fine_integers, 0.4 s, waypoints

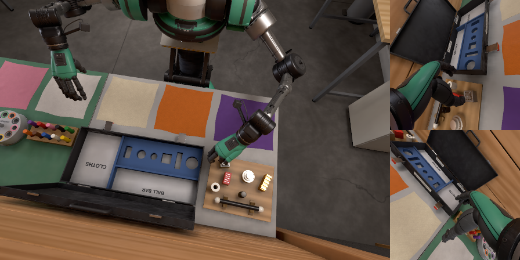R 423 -337 1045, 0 0 -100, 96 30 0, 96, tips 15 -12 123, 21 106 124, 4 106 125, -13 107 122, -28 104 102. L 580 218 948, 8 4 -100, -58 81 -2, 72, tips 15 -6 124, 24 -96 126, 6 -89 126, -10 -40 66, -21 -39 60. Base. Camera 774 134 1687, -35 -4 -94, -16 99 1
42272,-33659,104525,-18626,-25273,-25,9600,1494,-1203,12306,2112,10564,12424,394,10632,12533,-1255,10668,12163,-2815,10435,10223,57987,21813,94767,-9382,29066,145,7154,1516,-596,12449,2362,-9558,12635,614,-8941,12555,-986,-4027,6627,-2104,-3930,5976,0,0,0

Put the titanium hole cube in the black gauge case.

42345,-35878,105504,-17527,-26036,-24,9600,1492,-1200,12307,2112,10562,12425,393,10631,12533,-1256,10666,12164,-2816,10434,10224,58463,24294,91958,-5137,29802,240,6194,1529,-899,12470,2348,-8488,12496,613,-8435,12536,-978,-4024,6566,-2103,-3829,5980,13,-8,-1
